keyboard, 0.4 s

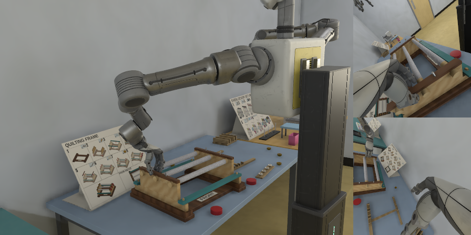R 371 206 1984, 1 100 0, -100 1 8, 104, tips 9 -10 133, 25 111 135, 7 112 135, -11 43 72. L -113 574 1456, 2 100 0, -71 1 -70, 28, tips 15 -28 134, 25 -73 135, 7 -73 135, -11 -73 131. Base. Camera 739, -1 22 98, 100 3 0

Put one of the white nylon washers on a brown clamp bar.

R> d2 f57 w5 e1 x27 thumb 2 13 0 index 0 -14 0 middle 0 -14 0 L> a8 r56 s5 q5
